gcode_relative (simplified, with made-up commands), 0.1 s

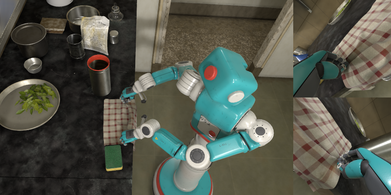R 170 -373 8, 3 -3 -100, 73 -68 4, 0, tips 11 33 77, 13 40 81, 3 41 81, -8 41 81, -18 42 72. L 302 -232 9, -6 -15 -99, -76 65 -6, 0, tips 10 -35 78, 15 -34 81, 2 -37 81, -8 -32 80, -19 -34 72. Camera 657 142 1004, -46 -38 -80, -70 71 7

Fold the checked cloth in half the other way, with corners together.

T1 G91 G1 X0.8 Y-0.5 Z0.0
T1 M100 (index) -0.2 -0.2 -0.9
T2 G91 G1 X0.0 Y0.0 Z0.0 A0.0 B0.0 C0.0 S0.2
